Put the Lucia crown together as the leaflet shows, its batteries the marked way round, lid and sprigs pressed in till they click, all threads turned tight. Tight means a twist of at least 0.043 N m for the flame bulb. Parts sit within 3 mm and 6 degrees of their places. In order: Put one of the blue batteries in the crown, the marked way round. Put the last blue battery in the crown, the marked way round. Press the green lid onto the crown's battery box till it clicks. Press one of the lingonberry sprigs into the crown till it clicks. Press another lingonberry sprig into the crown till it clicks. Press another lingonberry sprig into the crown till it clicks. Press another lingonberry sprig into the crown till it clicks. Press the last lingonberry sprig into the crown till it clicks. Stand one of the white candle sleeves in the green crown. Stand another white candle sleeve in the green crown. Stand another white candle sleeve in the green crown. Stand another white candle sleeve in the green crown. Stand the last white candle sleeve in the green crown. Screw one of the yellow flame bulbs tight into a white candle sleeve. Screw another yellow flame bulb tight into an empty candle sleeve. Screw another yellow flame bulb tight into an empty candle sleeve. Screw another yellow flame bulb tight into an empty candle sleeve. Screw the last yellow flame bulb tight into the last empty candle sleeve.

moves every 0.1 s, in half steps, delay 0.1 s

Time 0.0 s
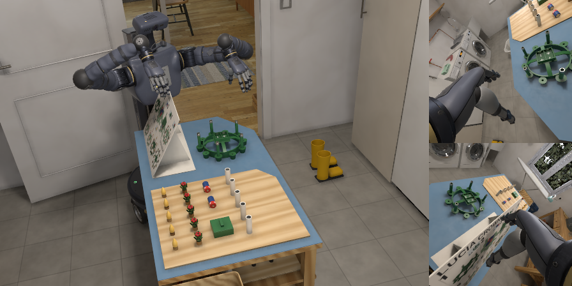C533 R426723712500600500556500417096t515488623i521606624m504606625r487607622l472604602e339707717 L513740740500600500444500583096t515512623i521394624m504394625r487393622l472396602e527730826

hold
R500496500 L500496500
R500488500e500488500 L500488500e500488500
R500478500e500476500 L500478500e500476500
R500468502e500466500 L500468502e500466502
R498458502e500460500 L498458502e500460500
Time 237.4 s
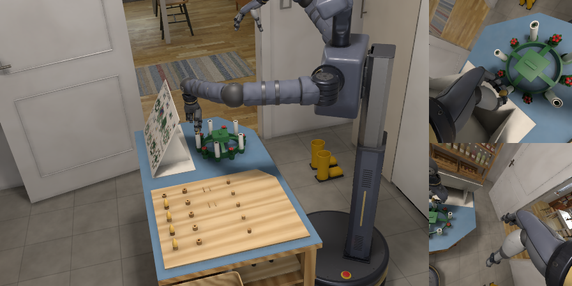C533 R530674750500600500407500536096t515488623i521606624m504606625r487607622l472604602e604657796 L464763685491590458483457412012t515467624i524441625m506439626r491460558l479460553e508693624

L507500494498602500500r499499499l500499499e501508512
L505500495500604500500e502506508
L505500493500604500500
L503500493498602500500m500506497r500498499l500499500
L500500492498602500500e499492506
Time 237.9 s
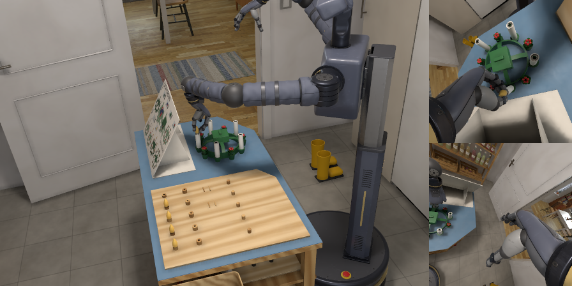C533 R530674750500600500407500536096t515488623i521606624m504606625r487607622l472604602e604657796 L464763685458590488415456472012t515467624i524441625m506439626r490458556l478459551e508695627

L500500492498602500500
L498500492498602500500
L498500492498592498500
L497500495500572498500
L500500498500544500500t500494498i499503499m500503498e499492496
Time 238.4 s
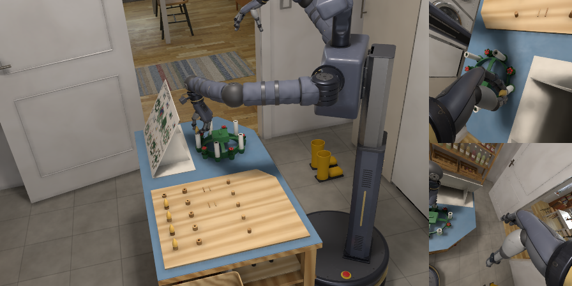C533 R530674750500600500407500536096t515488623i521606624m504606625r487607622l472604602e604657796 L464764685464590524426456551012t515467624i524441625m506439625r490457556l478458551e508694626

L500500500500518502500t500501500i500500501m500500501
Lt500501500i500498500m500498500
L500498502500500500500t500502500i500497500m500497500
Lt500503500i500496500m500496500
L500500500t500505500i500494500m500494500r500501502l500501501
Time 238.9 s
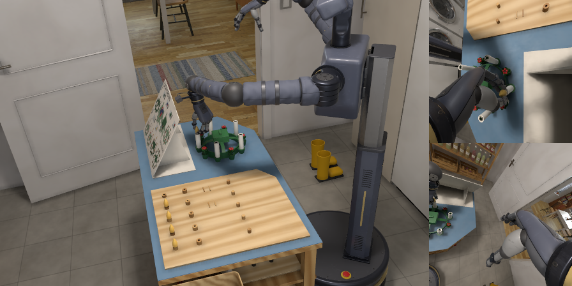C533 R530673750500600500407500536096t515488623i521606624m504606625r487607622l472604602e604657796 L464763685467590529433456560017t515470624i524438625m506437625r490457556l478458551e508693625

Li500495500m500496500r500504504l501502505
Lr500501505l500501503
Lr500501503l501502506
Lr500499505
L500500502500486500500
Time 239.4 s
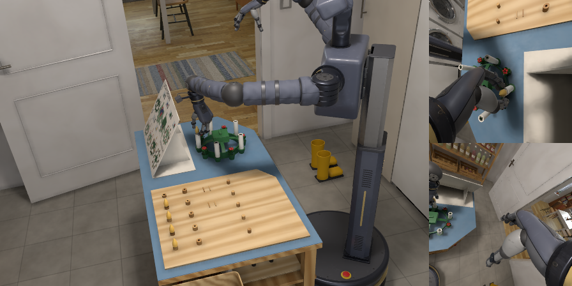C533 R530673750500600500407500536096t515488623i521606624m504606625r487607622l472604602e604657796 L464763685467590529433456560027t515474624i524432626m506432625r490459560l478460555e508693625

L502500502500462500500l500500502
L503500503500436500500r500500502
L501500506500414500500e500506510
L502500508500402500500
L500500508500396500500r500501501e502500502
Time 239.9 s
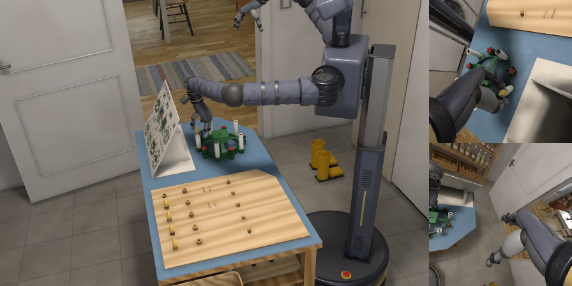C533 R530674750500600500407500536096t515488623i521606624m504606625r487607622l472604602e604657796 L464764685457590508412456517027t515474624i524432626m506432625r490459565l478461559e508695627

L499500506502396500500e500500498
L497498505502398502500
L497500505500398500500
L495500505500398500500e500494492
L493500506500398502500
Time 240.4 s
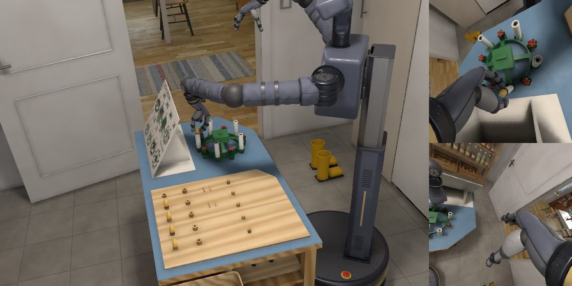C533 R530673750500600500407500536096t515488623i521606624m504606625r487607622l472604602e604657796 L464764685469590469436456437027t515474624i524432626m506432625r490460566l478461559e508695626

L493498504500396502500
L494500501502396500500e498486482
L494498499502398500500
L493500497500398500500
L493500497500398500500e500478490
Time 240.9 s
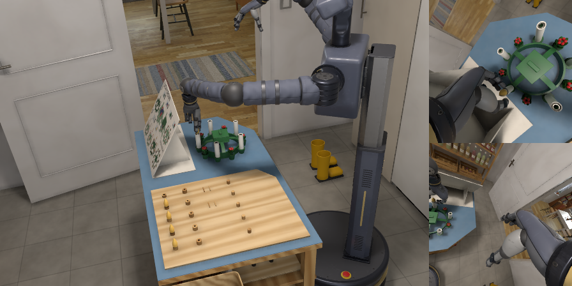C533 R530673750500600500407500536096t515488623i521606624m504606625r487607622l472604602e604657796 L464763685508590457516456411027t515474624i524432626m506432625r490460566l478461559e508692622

L494498499500410502500
L498498498500436502500
L500500498500462500500
hold
L500500500500496500500
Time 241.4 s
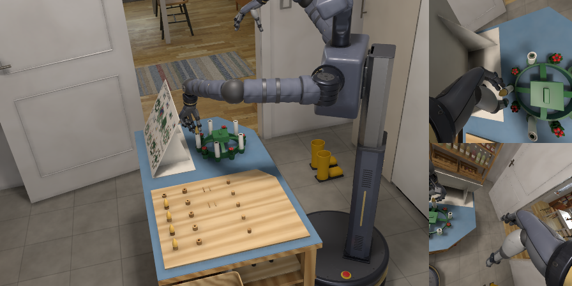C533 R530674750500600500407500536096t515488623i521606624m504606625r487607622l472604602e604657796 L463763685530590469564457436027t515474624i524432626m506432625r490460566l478461559e508688621

hold
hold
Lt500495500i500505500m500505500
hold
Lt500495500i500506500m500505500
Lt500495500i500506500m500506500
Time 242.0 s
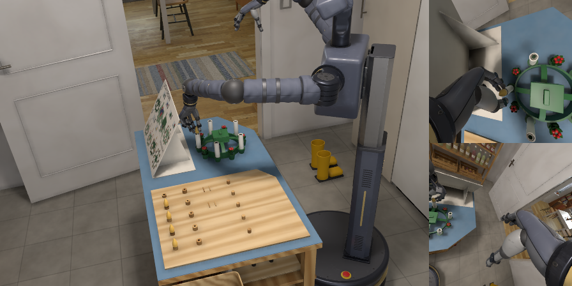C533 R530673750500600500407500536096t515488623i521606624m504606625r487607622l472604602e604657796 L463763685531590469565457437019t515470624i524436626m506437625r490460566l478461559e508688621

Lt500496500i500506500
Lt500498500i500501500m500501500
Lt500495498i499503498m500502498
Lt501490497i499505498m500504498r500500497l501500498
L500500500500504500500t501486496i498507498m499506497
L502500502500524500500t501487496r500500497l501499497
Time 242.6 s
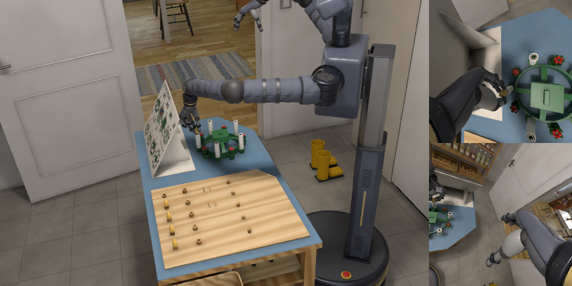C533 R530674750500600500407500536096t515488623i521606624m504606625r487607622l472604602e604657796 L463764685531590469564457437013t515468624i524440625m507439625r490460564l479461558e508688621

L503500503500550500500t501487496i499507498m500507497r500500497
L505500503500578500500r500500497l501500498e500512508
L507500503500600500500r500500497l500500498
L509500502500612498500
L510500500500610498500m499507497r500500497l500500498e499514516
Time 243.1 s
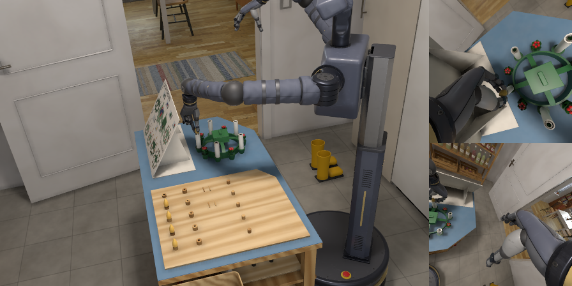C533 R530674750500600500407500536096t515488623i521606624m504606625r487607622l472604602e604657796 L464764685505590457512457411013t515467624i525440626m507439625r490460560l479460555e508693623

L508500498500590500500
L506498499500566500500r500499498l500499498
L502498500500536500500
hold
L500500500i498507498r499499499l500499499
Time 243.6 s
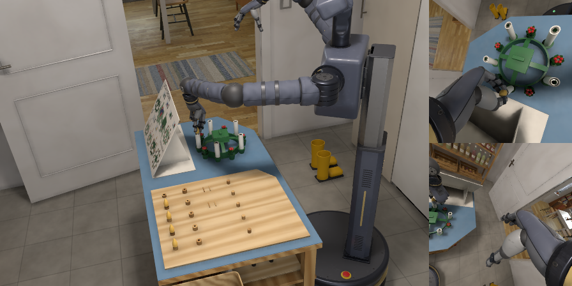C533 R530673750500600500407500536096t515488623i521606624m504606625r487607622l472604602e604657796 L464764685479590462458457420012t515467624i525440626m506440625r491459558l479459552e508694625

hold
hold
L502500500498520500500r500499499
L503500497498544500500
L505500495500570500500
L505500495500590500500e500498510
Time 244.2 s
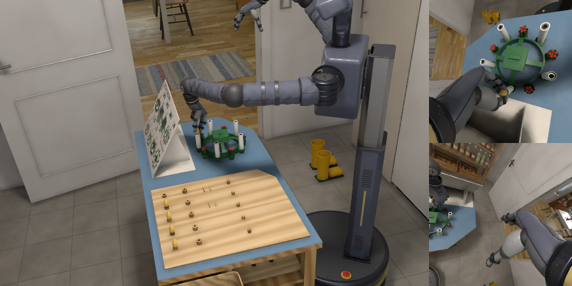C533 R530674750500600500407500536096t515488623i521606624m504606625r487607622l472604602e604657796 L464764685471590467441456432012t515467624i524440626m506440625r490458556l478458551e508695626

L505500493498598500500
L503498493498598500500
L502498491500600500500
L500500492500596500500t497487496m500505498r500499499e498492500
L498500492498578500500
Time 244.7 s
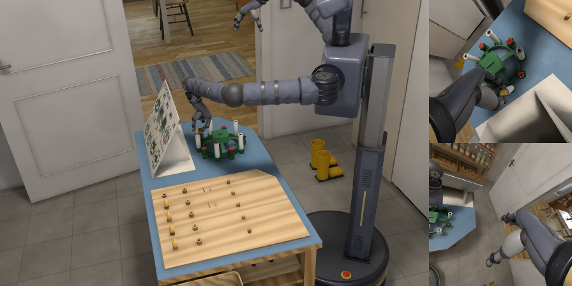C533 R530674750500600500407500536096t515488623i521606624m504606625r487607622l472604602e604657796 L464764685456590499410456497012t519468624i524439626m506441625r490458556l478458551e508695627

L499500494498558500500
L500500498500532500500t494487496m501501499
hold
Lt492488496i498510497
L500500498498500500500
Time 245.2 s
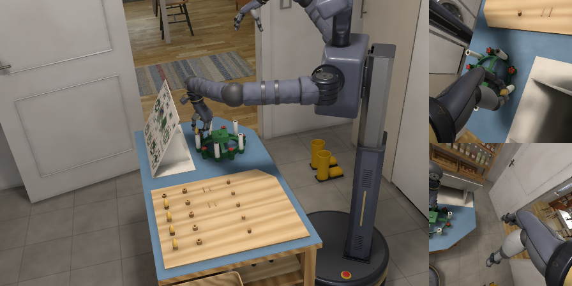C533 R530673750500600500407500536096t515488623i521606624m504606625r487607622l472604602e604657796 L464764685460590518418456536011t520467624i524438626m506443624r490457556l478458551e508694626

Lt491488496i499509497
L500500500
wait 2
Lt496493498i499504499m500501500
Lt501500500i499500500m500501500
Lt500502500i500498500m500498500
Lt500503500i500497500m500497500
Lt499503500i500496500m500495500
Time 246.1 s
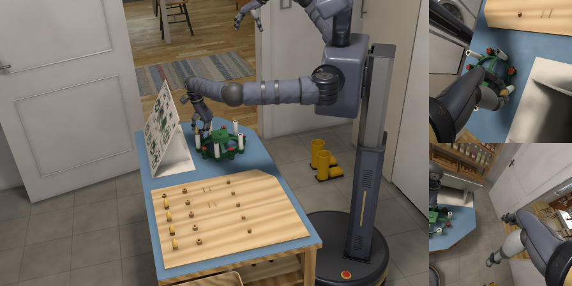C533 R530673750500600500407500536096t515488623i521606624m504606625r487607622l472604602e604657796 L465764685460590517418456536015t519469625i524438626m506442624r490457556l478458551e508694626

Lt498507500i500492500m500492501r500501502l500501501
Lt497505500i500494500m500492501r500503503l500500503
Lr500502506l500501504
Lr500501504l501503504
Lt499500500l501502504
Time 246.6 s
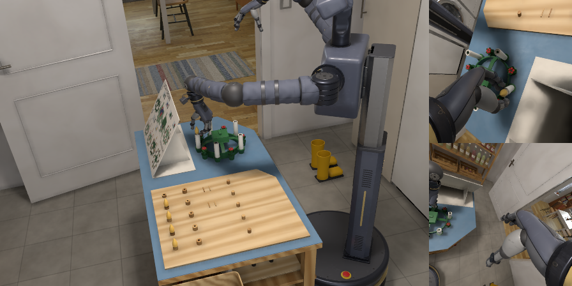C533 R530673750500600500407500536096t515488623i521606624m504606625r487607622l472604602e604657796 L464764685460590517418456536030t516476625i524430626m506431625r490460560l478459555e508694626

Li500501500r500500502l501501504
Lr500500502
Lr500500502
Lr500500502l500500501
Lr500500502
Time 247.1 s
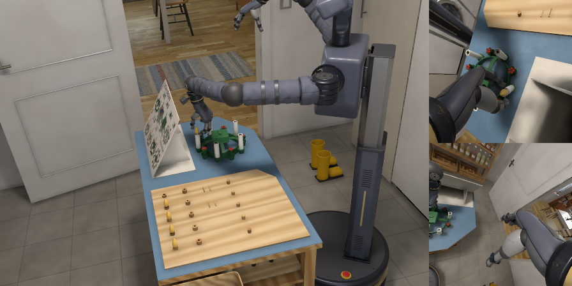C533 R530674750500600500407500536096t515488623i521606624m504606625r487607622l472604602e604657796 L464764685460590517418456536030t516476625i524431626m506431625r490460565l479461559e508694626

Lr500500502
hold
L500490500
L500470500
L503448497500496500500t499499500m500501500
L509432492500490498500
L523428473499476496500e503460458
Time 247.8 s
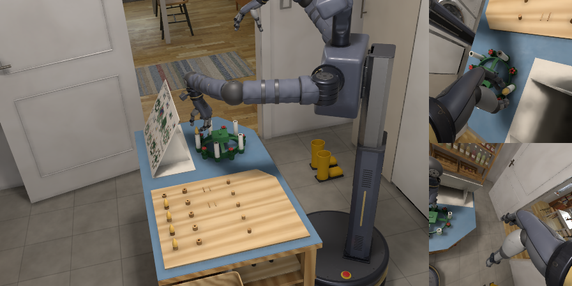C533 R530674750500600500407500536096t515488623i521606624m504606625r487607622l472604602e604657796 L465756684459590517417456535029t515475625i524431626m506431625r490460566l479461559e508689624

L541438442499458494500e504464425
L548454420498446492500e510476404
L546468412500440492500e515482401
L539478414500436490500e522490403
L531484418502436489500e525498409
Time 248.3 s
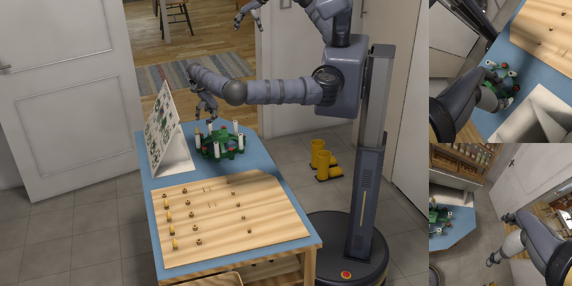C533 R530673750500600500407500536096t515488623i521606624m504606625r487607622l472604602e604657796 L475742666461592498408461495028t515475625i524431626m506432625r490460566l479461559e511683600

L522490422502436489500e530498414
L516492423502438491500
L510494424505438493500
L504496425507438492500
L498498425507438492500
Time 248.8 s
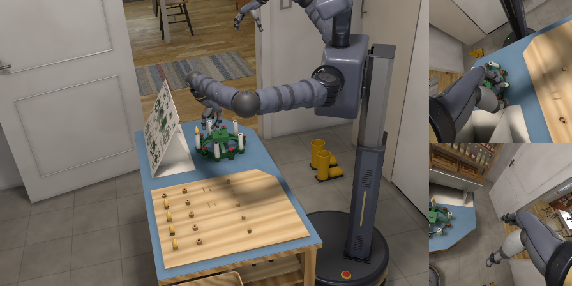C533 R530674750500600500407500536096t515488623i521606624m504606625r487607622l472604602e604657796 L480740646473595483421468447028t515475625i524431626m506432625r490460566l479461559e518683582

L492500426507438492500
L487502429507438494500
L483504430507438496500e546504447
L477504431507438496500
L471504433508438498500
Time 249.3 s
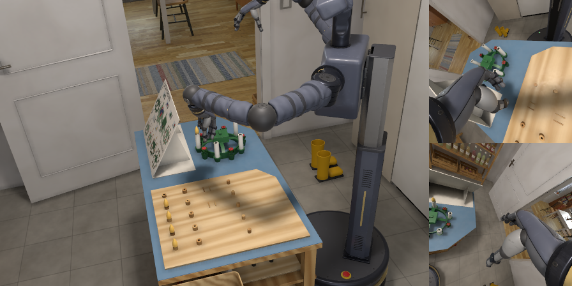C533 R530674750500600500407500536096t515488623i521606624m504606625r487607622l472604602e604657796 L478740624492597479469478408028t515475625i524431626m506432625r490460566l479461559e533686563

L467508433508438500500
L462510437508438500500
L458512438508438500500
L454514440507438503500
L449516444507438505500
